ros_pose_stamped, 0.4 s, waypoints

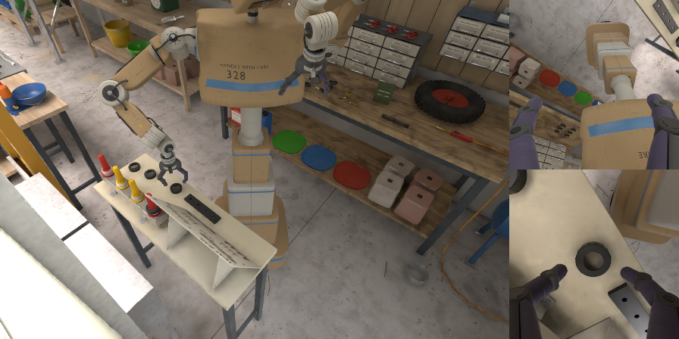R 218 -358 904, 0 0 -100, -18 98 0, 66, tips 0 -42 146, 0 41 146. L 290 154 1422, -27 1 -96, 0 -100 -1, 126, tips 0 75 146, 0 -74 147. Base. Camera 1129 -61 1962, -68 5 -73, 5 100 2
right_pose: {position: {x: 0.2180, y: -0.3577, z: 0.9037}, orientation: {x: -0.088, y: 0.996, z: 0.000, w: 0.001}}
right_gripper: {position: 0.0661}
right_thumb: {thumb_x: 0.0000, thumb_y: -0.0418, thumb_z: 0.1460}
right_index: {index_x: 0.0000, index_y: 0.0409, index_z: 0.1465}
left_pose: {position: {x: 0.2902, y: 0.1542, z: 1.4223}, orientation: {x: -0.991, y: 0.000, z: 0.136, w: 0.003}}
left_gripper: {position: 0.1261}
left_thumb: {thumb_x: 0.0000, thumb_y: 0.0746, thumb_z: 0.1460}
left_index: {index_x: 0.0000, index_y: -0.0740, index_z: 0.1466}
base: {forward: 0.0000, left: 0.0000, turn_left: 0.000}

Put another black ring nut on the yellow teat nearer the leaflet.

right_pose: {position: {x: 0.2181, y: -0.3588, z: 0.8691}, orientation: {x: -0.088, y: 0.996, z: 0.000, w: 0.001}}
right_gripper: {position: 0.0665}
right_thumb: {thumb_x: 0.0000, thumb_y: -0.0420, thumb_z: 0.1460}
right_index: {index_x: 0.0000, index_y: 0.0410, index_z: 0.1465}
left_pose: {position: {x: 0.2901, y: 0.1542, z: 1.4223}, orientation: {x: -0.991, y: 0.000, z: 0.137, w: 0.002}}
